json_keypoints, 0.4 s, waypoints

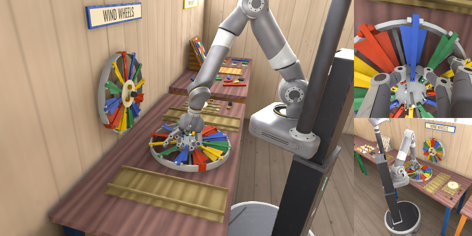R 366 327 863, 8 14 -99, 87 46 14, 9, tips 0 -17 176, 30 95 176, 0 15 177, -30 95 176. Base. Camera -291 1059 1520, 63 -63 -46, -70 -71 2
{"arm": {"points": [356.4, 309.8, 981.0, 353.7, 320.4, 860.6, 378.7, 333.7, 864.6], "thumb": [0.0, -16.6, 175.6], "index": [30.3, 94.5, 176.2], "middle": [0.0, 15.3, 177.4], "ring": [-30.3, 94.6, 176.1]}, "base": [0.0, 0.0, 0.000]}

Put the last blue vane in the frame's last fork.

{"arm": {"points": [356.7, 309.8, 980.8, 350.2, 318.5, 859.8, 382.4, 335.6, 864.9], "thumb": [0.0, -21.0, 175.7], "index": [30.3, 93.5, 176.2], "middle": [0.0, 19.2, 177.7], "ring": [-30.3, 94.9, 175.9]}, "base": [-0.1, 0.0, 0.000]}
